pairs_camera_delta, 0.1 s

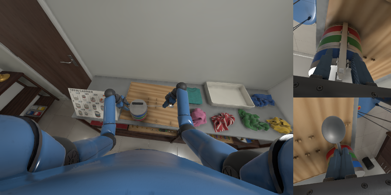R 153 73 851, -44 66 60, -2 67 -75, 5. L -166 84 874, 43 50 76, 1 -84 55, 40. Base. Camera 940, 0 -55 -84

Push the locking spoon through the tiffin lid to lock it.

R: position x=-7 y=+0 z=+1 rotation rx=+0.1 ry=-0.3 rz=+0.3 grip=-4 | L: position x=+4 y=+1 z=+0 rotation rx=+0.0 ry=+0.8 rz=+0.0 grip=-1 | base forward=+0 left=+0 turn_left=+0.0
